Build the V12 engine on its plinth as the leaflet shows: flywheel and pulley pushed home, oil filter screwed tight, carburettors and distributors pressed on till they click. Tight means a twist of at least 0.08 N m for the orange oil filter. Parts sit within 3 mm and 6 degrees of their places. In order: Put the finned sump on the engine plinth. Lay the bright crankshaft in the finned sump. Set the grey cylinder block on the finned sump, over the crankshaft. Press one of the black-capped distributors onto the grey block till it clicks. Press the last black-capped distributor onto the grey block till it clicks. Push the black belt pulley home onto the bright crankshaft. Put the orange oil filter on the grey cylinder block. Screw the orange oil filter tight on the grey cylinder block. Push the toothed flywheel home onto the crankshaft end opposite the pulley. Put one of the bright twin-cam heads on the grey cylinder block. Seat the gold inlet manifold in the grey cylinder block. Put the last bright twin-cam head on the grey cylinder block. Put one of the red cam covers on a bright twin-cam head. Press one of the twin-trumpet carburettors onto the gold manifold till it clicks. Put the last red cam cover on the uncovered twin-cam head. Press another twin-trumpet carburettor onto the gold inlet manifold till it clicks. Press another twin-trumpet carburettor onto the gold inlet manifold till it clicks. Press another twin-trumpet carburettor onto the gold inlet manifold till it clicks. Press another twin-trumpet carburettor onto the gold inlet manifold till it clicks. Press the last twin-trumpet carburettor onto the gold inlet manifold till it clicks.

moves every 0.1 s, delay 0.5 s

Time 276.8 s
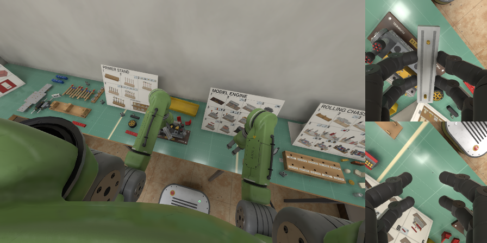C560 R572665309500600499413500451033t519475646i518524647m482525646r482475647e554620236 L480665334500600499413500450018t519518645i518484644m482483645r482517645e459614261

L496514504512473487500
L498514504514472488500
L499514503515472490500
L500513503515474492500
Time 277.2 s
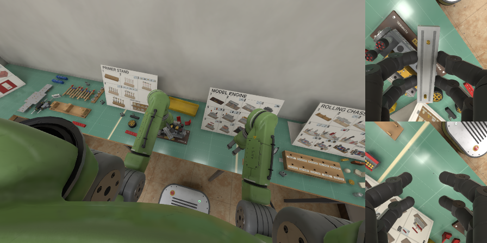C560 R571665309500600500413500451033t519475646i518524647m482525646r482475647e553620236 L480667335506600504421507440018t519518645i518484644m482483645r482517645e456616259

L501512503514477494500
L501511503510484497500
L500511504507490498500
L501512506504495499500
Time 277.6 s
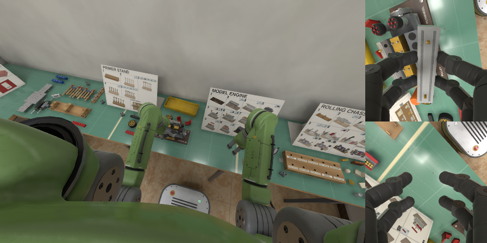C560 R572665309500600499413500451033t519475646i518524647m482525646r482475647e554620236 L480672338517596524449529419018t519518645i518484644m482483645r482517645e456619249

L501513506
L501508504
hold
hold
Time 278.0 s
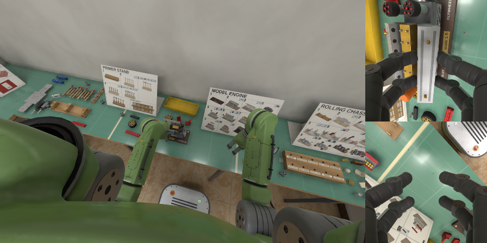C559 R571665309500600500413500451033t519475646i518524647m482525646r482475647e553620237 L480677341514589544476546414018t519518645i518484644m482483645r482517645e452622239

hold
hold
L500499500
hold
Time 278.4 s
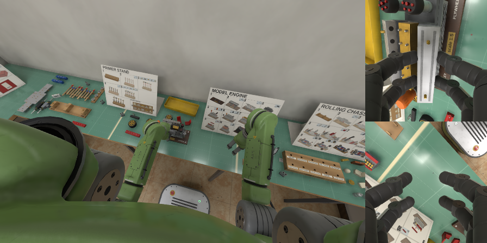C560 R572665309500600499413500451033t519475646i518524647m482525646r482475647e553620236 L480682343513588546479548415018t519518645i518484644m482483645r482517645e452624239

L500499501
hold
hold
L499500499
hold
